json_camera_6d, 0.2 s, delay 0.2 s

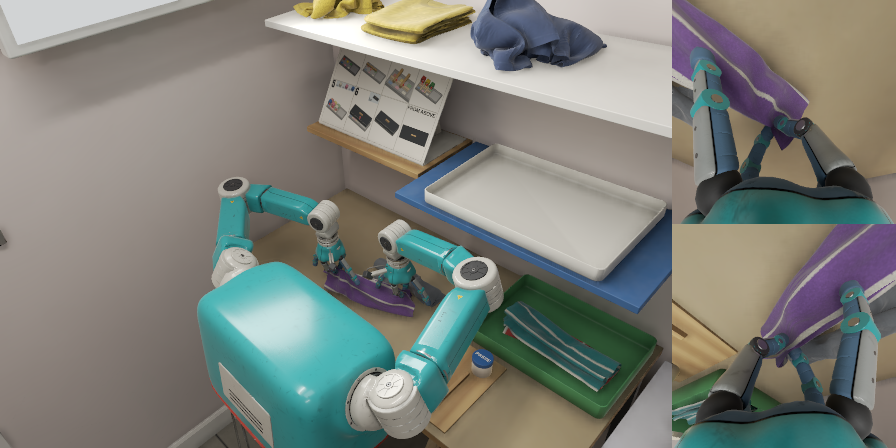R 183 194 1529, 15 76 64, 53 -61 60, 0, tips 0 -2 123, 75 0 122, 0 12 124, -79 0 121. L -4 143 1622, 14 77 63, -62 56 -55, 0, tips 0 -7 119, 85 0 117, 0 -20 121, -75 0 122. Base. Camera 1153, -8 -80 -59
{"right": {"position": [0.183, 0.194, 1.529], "rotation": [-0.837, -0.245, 0.489, 0.526, -0.606, 0.597], "gripper": 0.000, "thumb": [0.000, -0.002, 0.123], "index": [0.075, 0.000, 0.122], "middle": [0.000, 0.012, 0.124], "ring": [-0.079, 0.000, 0.121]}, "left": {"position": [-0.004, 0.143, 1.622], "rotation": [0.773, 0.316, -0.550, -0.620, 0.561, -0.549], "gripper": 0.000, "thumb": [0.000, -0.007, 0.119], "index": [0.085, 0.000, 0.117], "middle": [0.000, -0.020, 0.121], "ring": [-0.075, 0.000, 0.122]}, "base": [0.000, 0.000, 0.000]}

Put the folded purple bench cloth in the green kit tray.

{"right": {"position": [0.196, 0.183, 1.509], "rotation": [-0.787, -0.280, 0.549, 0.572, -0.664, 0.481], "gripper": 0.000, "thumb": [0.000, 0.016, 0.111], "index": [0.075, 0.000, 0.121], "middle": [0.000, -0.014, 0.107], "ring": [-0.076, 0.000, 0.122]}, "left": {"position": [0.019, 0.125, 1.616], "rotation": [0.728, 0.346, -0.592, -0.652, 0.615, -0.443], "gripper": 0.000, "thumb": [0.000, -0.017, 0.111], "index": [0.085, 0.000, 0.118], "middle": [0.000, 0.000, 0.111], "ring": [-0.075, 0.000, 0.122]}, "base": [0.000, 0.000, 0.000]}
